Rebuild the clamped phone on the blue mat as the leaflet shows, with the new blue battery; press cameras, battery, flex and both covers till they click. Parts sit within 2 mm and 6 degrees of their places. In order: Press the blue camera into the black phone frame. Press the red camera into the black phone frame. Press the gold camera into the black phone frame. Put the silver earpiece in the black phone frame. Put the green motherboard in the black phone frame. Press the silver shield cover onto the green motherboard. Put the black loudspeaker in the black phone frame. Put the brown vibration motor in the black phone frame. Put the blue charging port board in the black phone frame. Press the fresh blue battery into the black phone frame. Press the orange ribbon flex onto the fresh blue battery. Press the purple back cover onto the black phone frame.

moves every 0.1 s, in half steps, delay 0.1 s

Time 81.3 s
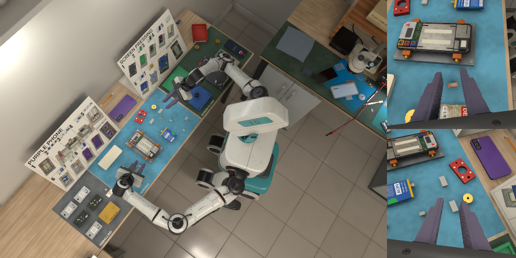C572 R497905411445579473457500590030e576895473 L466921333524578558592500461032e513865255

L500530502
L500516500
L500508500
hold
L500500500
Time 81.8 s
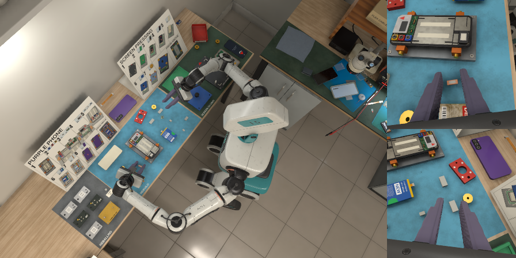C572 R497905411445579473457500590030e576895473 L466927333525578558591500460032e513867256

L500500500500502500478
hold
hold
hold
hold
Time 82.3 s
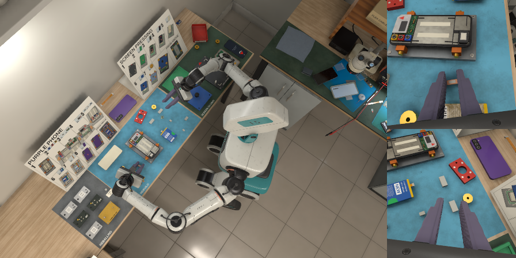C572 R497905411445579473457500590030e576895473 L466927333526578557591500459019e513867256

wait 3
L500478498
L500458500500498500500
L501448504500490500500
L505448509500482500500e518476477
L508458514500468500500e528474464
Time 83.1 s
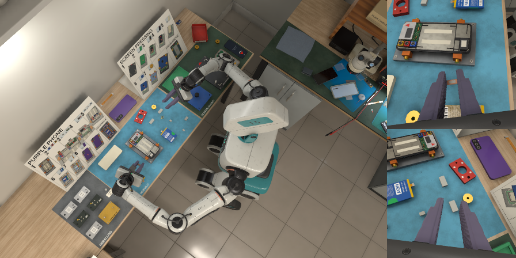C572 R497905411445579473457500590030e576895473 L466918334523578558593500464019e515863253

L511474520500454500500e539488452
L514488525500442500500e546496447
L516494527500434500500e545494453
L516500527502432498500e536492466
L516500527502434498500
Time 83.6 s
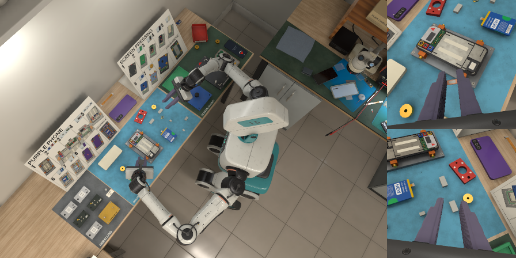C572 R497905411445579473457500590030e576895473 L469913340491578561599501514019e526860241

L516500525500438498500
L514500523500442500500
L513502520500442500500
L513506518500444498500
L509510516502452500500
